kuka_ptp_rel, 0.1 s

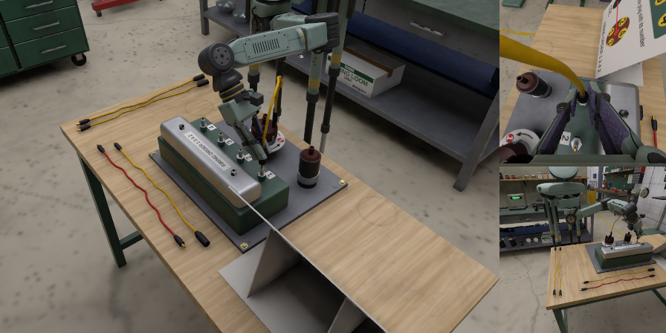R joints -59 110 89 84 -74 -102 80, 795 287 193, 10 59 -80, 98 -19 -1, 18. Torso joints 618. Base. Camera 1499 670 864, -64 -38 -67, -52 86 1

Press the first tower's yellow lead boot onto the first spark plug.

PTP_REL {A1 -0.13, A2 -0.44, A3 0.21, A4 0.39, A5 0.34, A6 0.21, A7 -0.35}
GRIP(0.0)
